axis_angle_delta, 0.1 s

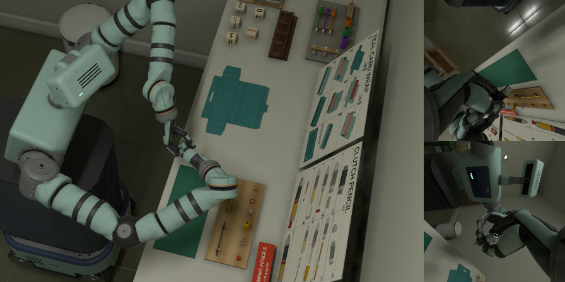R 533 -24 168, -19 71 -68, -87 19 45, 25, tips 13 20 105, 18 58 105, 3 58 105. L 521 -6 150, 89 -15 -42, 42 65 64, 9, tips 12 -26 105, 16 -48 105, 4 -48 105. Base. Camera 794 -969 1777, -11 52 -84, 97 24 2

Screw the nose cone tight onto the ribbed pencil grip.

right position: -0.1 0.0 0.1; rotation: 0.17 -0.70 0.69 27.4; gripper: 2.5; thumb: 0.0 0.0 0.0; index: 0.0 0.1 0.0
left position: 0.0 0.0 0.0; rotation: -0.81 -0.33 -0.48 0.1; gripper: 0.0; thumb: 0.1 -2.1 -0.8; index: 0.0 1.3 -0.5; middle: 0.0 0.9 -0.5
base: 0.0 0.0 0.0
